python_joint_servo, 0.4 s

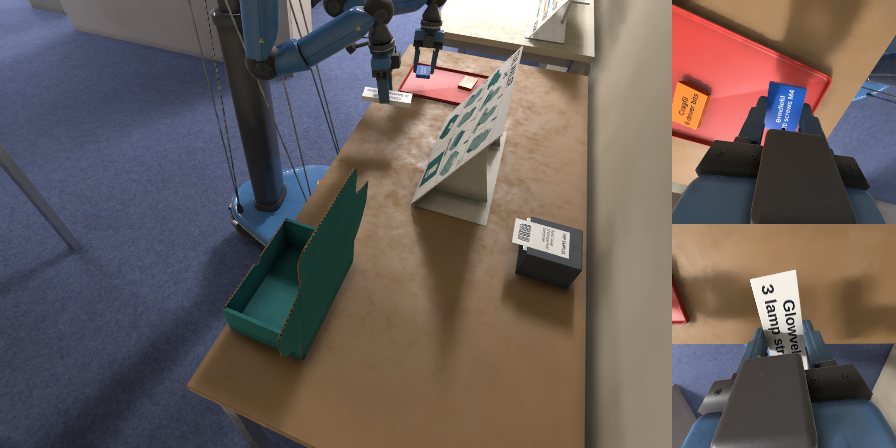R joints -18 -12 130 -3 -109 16, 364 -134 936, 17 -1 -98, 0 -100 1, 52. L joints -2 4 101 12 -104 -83, 458 159 870, 1 -21 -98, -100 -3 0, 47. Torso joints 736. Base. Camera 458 -1169 1547, -15 64 -75, 97 23 0
right.servo_j([-0.308, -0.210, 2.272, -0.061, -1.895, 0.282])
right.gripper.move(0.052)
left.servo_j([-0.038, 0.068, 1.770, 0.216, -1.818, -1.447])
left.gripper.move(0.047)
torso.move(0.736)
base.move(0.000, 0.000, 0.000)

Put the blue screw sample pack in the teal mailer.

right.servo_j([-0.304, -0.213, 2.274, -0.058, -1.894, 0.280])
right.gripper.move(0.042)
left.servo_j([-0.041, 0.067, 1.773, 0.214, -1.820, -1.444])
left.gripper.move(0.037)
base.move(0.003, -0.073, -0.112)
